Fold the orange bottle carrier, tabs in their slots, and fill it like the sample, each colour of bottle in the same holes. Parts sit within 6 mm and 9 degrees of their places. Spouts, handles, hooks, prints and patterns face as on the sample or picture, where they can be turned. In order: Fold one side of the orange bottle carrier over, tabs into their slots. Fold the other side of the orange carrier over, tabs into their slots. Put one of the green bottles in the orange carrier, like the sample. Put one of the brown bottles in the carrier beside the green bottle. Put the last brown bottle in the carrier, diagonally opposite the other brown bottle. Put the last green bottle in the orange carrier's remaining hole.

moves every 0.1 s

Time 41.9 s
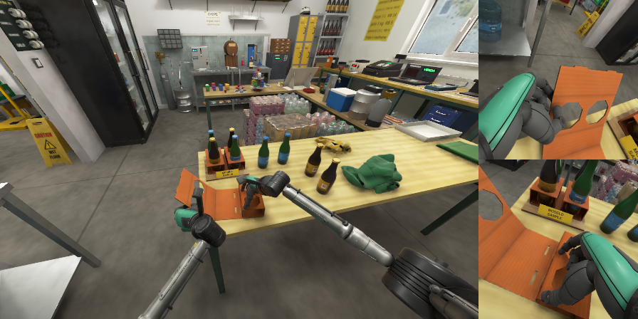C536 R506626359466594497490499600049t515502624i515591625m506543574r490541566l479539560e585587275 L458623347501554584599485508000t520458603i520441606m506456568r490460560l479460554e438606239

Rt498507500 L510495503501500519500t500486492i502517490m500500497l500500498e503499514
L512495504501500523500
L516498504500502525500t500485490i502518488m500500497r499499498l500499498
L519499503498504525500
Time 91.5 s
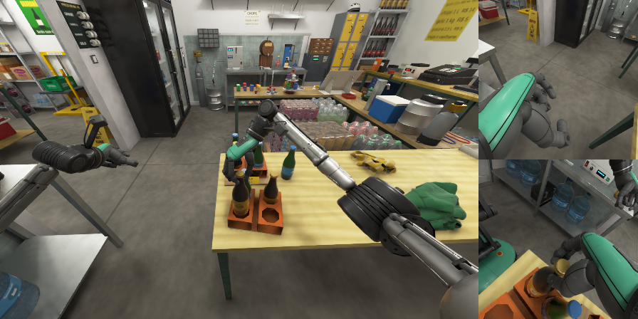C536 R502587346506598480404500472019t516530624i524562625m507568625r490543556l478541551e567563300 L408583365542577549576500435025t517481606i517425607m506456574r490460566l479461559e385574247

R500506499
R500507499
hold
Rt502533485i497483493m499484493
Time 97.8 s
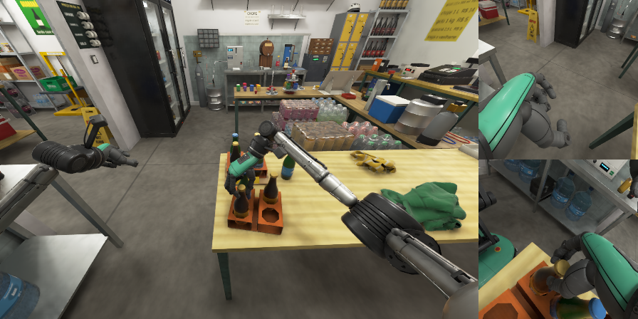C536 R503601344506598482404501473025t516527625i524564625m506570625r490543556l478541551e569570296 L408583365542577549576500435025t517481606i517425607m506456574r490460566l479461559e385574247

R500491502t499494499i500508500m500506500r500499501l500499501
R500480504500501500500t499488499i500512500m500511500r500499502l500499504
R501470507498506500500t499484499i500516500m500515500r500498506l500499503
R504464510497513500500t500489500i500512500r500499504l501499506
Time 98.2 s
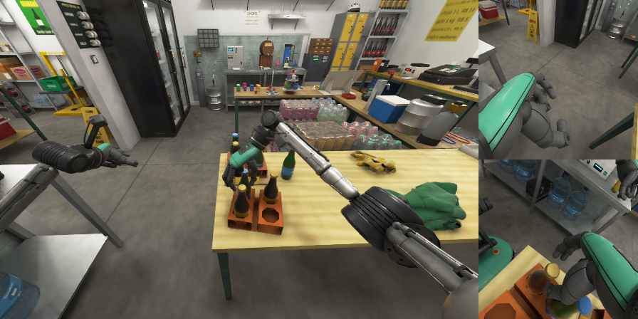C536 R504592346504598480402500479053t515513624i524579625m506584625r490541560l478540554e569567297 L408583365542577549576500435025t517481606i517425607m506456574r490460566l479461559e386574247

R512462516496520499500m500504500
R520465521494524499500t500499501m500499500r500500502l501499504
R529474527494525500500m500497500
R534484530494525501500r500500502
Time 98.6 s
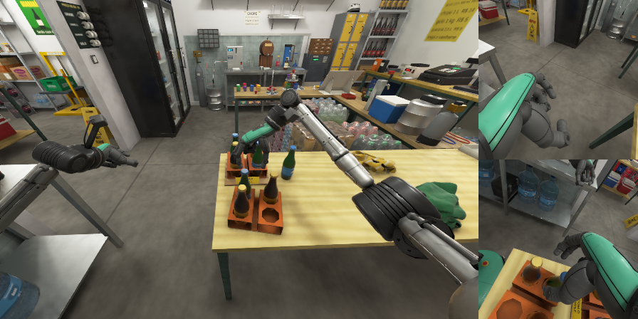C536 R513579356496596472401500514058t515510624i524583625m506584625r490541563l479539559e573562299 L408583365542577549576500435025t517481606i517425607m506456574r490460566l479461559e385574247

R537491531494525501500r500500502e518489499
R537495531495525501500r500500502
R537499531495525502500r500500502
R537501531496525502500r500500502
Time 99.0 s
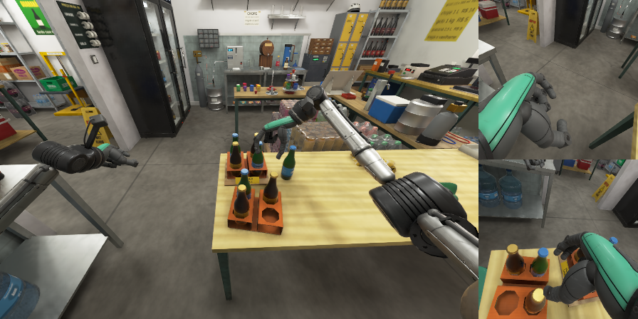C536 R529577369482593468413500550057t515510625i524583625m506583625r490541565l479539559e580558298 L408583365542577549576500435025t517481606i517425607m506456574r490460566l479461559e385574247

R538503531496525502500
R537504531496525503500
R537505530496525504500
R537505530497525504500
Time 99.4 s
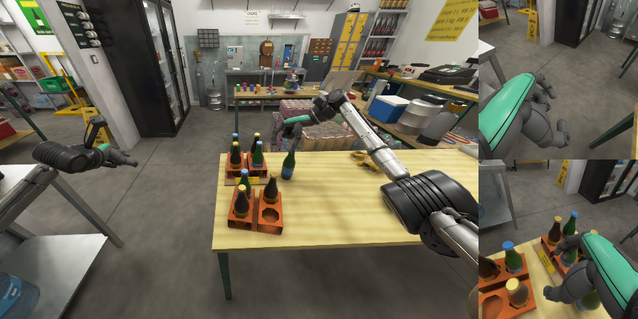C536 R544578382465589472438500578057t515510625i524583625m506583625r490541566l479539559e584556298 L408583365542577549576500435025t517481606i517425607m506456574r490460566l479461559e385574247

R537506530498525504500
R537507530498525504500
R536509529498525505500
R534510527499524505500
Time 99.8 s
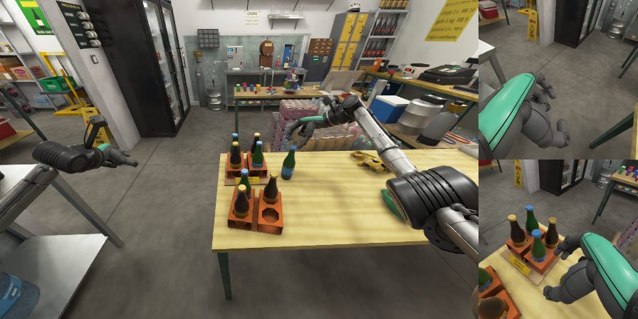C536 R558581394452586483466500594057t515510625i524583625m506583625r490541566l479539559e585553298 L408583365542577549576500435025t517481606i517425607m506456574r490460566l479461559e385574247

R531510525499522504500
R526509522499519503500
R521508518500516503500
R516506514501513502500
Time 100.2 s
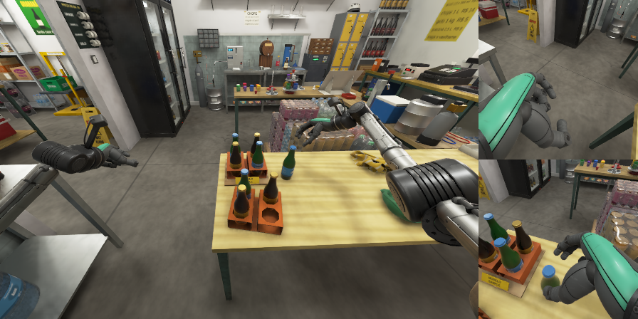C536 R571585405443582498497500600057t515510625i524583625m506583625r490541566l479539559e584550299 L408583365542577549576500435025t517481606i517425607m506456574r490460566l479461559e385574247

R509504508
R503501503500502500500
hold
hold
